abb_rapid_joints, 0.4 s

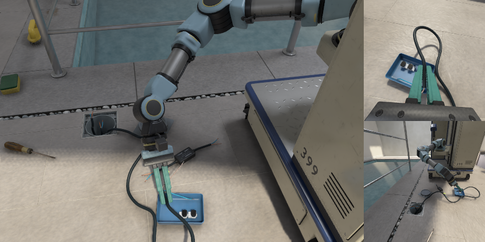R joints 39 100 67 86 -52 42 106, 706 53 72, -7 70 -71, 99 11 0, 8. Torso joints 57. Camera 732 448 759, -12 -70 -71, -99 17 0
MoveAbsJ [38.8,100.4,67.4,86.1,-52.2,42.4,106.1], vmax, fine, tool0;
g_MoveTo 8.1;
Set_torso [57.4];

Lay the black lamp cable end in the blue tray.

MoveAbsJ [37.6,103.9,66.5,82.2,-53.2,42.4,103.6], vmax, fine, tool0;
g_MoveTo 0.0;
